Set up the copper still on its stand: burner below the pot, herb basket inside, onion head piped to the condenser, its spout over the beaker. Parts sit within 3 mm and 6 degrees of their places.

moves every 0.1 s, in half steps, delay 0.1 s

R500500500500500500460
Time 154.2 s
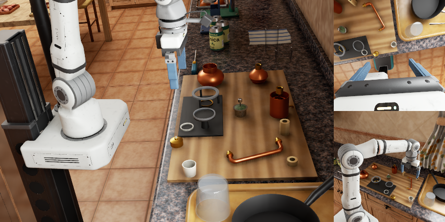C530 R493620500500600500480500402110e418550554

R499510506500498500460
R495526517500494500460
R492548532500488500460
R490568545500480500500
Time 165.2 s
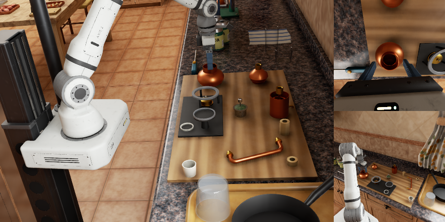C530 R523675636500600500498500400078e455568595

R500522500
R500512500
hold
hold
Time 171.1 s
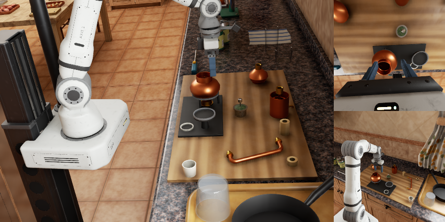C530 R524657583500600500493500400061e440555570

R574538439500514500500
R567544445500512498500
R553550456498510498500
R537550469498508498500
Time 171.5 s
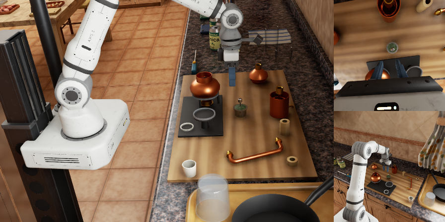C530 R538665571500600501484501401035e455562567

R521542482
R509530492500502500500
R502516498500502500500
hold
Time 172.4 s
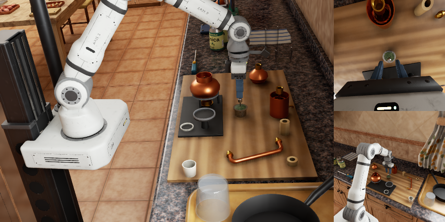C530 R542674568500600500480500402035e463567565

R500528500
R500528500
R498524500
R498518500
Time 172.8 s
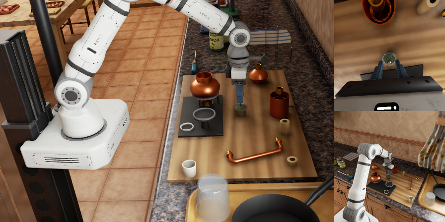C530 R542679568500600500480500402035e464568565

hold
R500502500
hold
R500500500500500500474
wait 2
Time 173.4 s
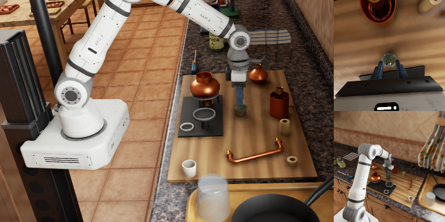C530 R542680568500600500480500402033e465569566

hold
hold
hold
hold
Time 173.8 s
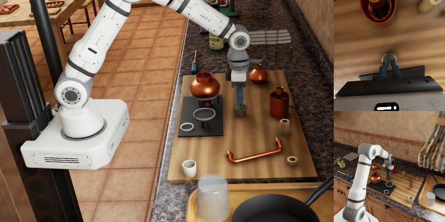C530 R542680568500600500480500402013e465569566

hold
R500500500500500500495
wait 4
R500478500
R498456500
R493424505
R484408513
R474398523
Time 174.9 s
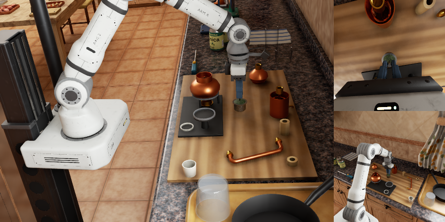C530 R541670568500600500480500402013e459565566

R461402532
R450408540500498500500
R442418547
R435428555
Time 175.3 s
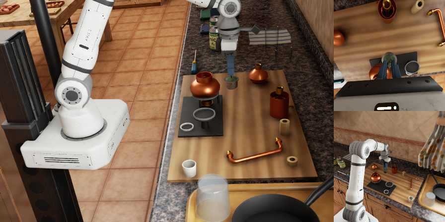C530 R533650575500600500481500402013e445557568

R429440558
R431458558
R437482552
R454520537
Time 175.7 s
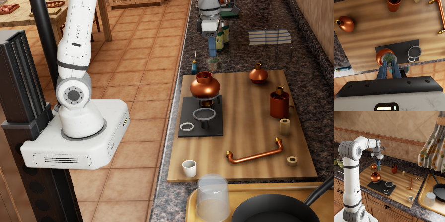C530 R519640586500600500481500402013e431552570

R473548521
R490560510
R497556505
R500546500
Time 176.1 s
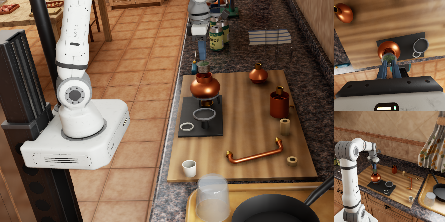C530 R514649591500600500481500402013e432552571

R500534498
R500518500
hold
R500498500
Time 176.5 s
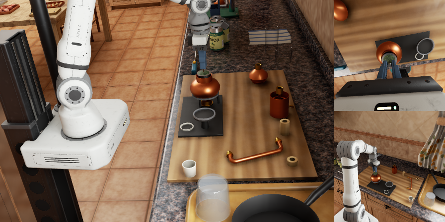C530 R514655591500600500481500402013e434553571

hold
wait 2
R500502500
R500506500498502500500
R500510500
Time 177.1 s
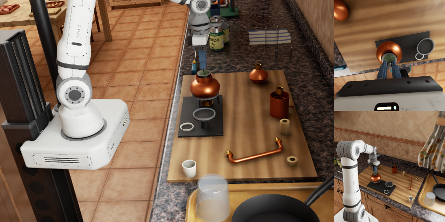C530 R514655591500600500481500402013e434553571

R500510500
R500510500
R500510498
R500510500
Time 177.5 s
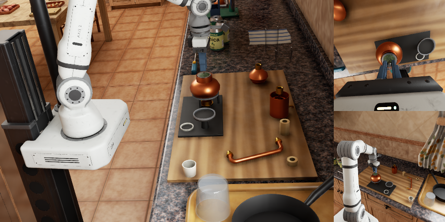C530 R514657591500600499480499402013e435553572

R500510500
R500510500
R500512500
R500510500
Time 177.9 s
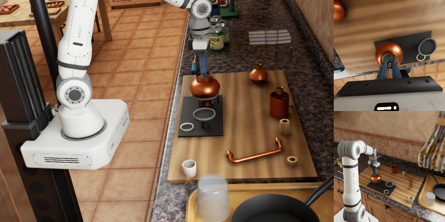C530 R514659591500600499480499402013e436554572

R500510500
R500508500
hold
hold
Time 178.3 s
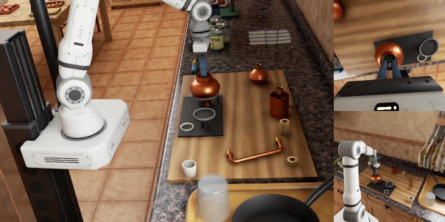C530 R514661591500600499480499402013e437554572

R500500500500500500510
hold
hold
hold
hold
